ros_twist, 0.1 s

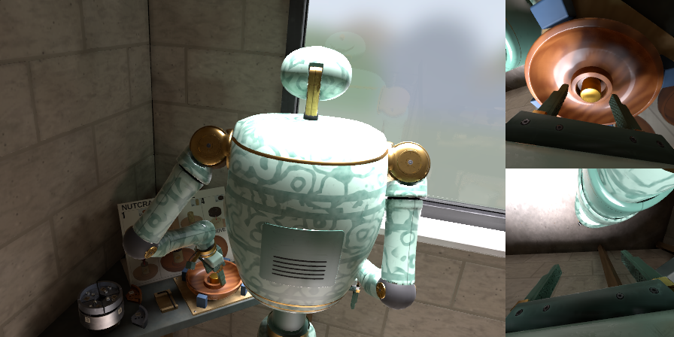R 178 -157 38, 0 1 -100, 0 100 1, 110. L 233 262 53, 21 -20 -96, 69 73 0, 76. Base. Camera -941 53 953, 92 8 -38, 11 -99 5

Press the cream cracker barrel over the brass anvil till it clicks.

right_twist: {linear: {x: 0.000, y: 0.000, z: 0.000}, angular: {x: 0.00, y: 0.00, z: 0.00}}
right_gripper: {position: 0.110}
left_twist: {linear: {x: 0.021, y: -0.013, z: 0.105}, angular: {x: -0.01, y: -0.04, z: 0.04}}
left_gripper: {position: 0.076}
cmd_vel: {linear: {x: 0.000, y: 0.000}, angular: {z: 0.00}}
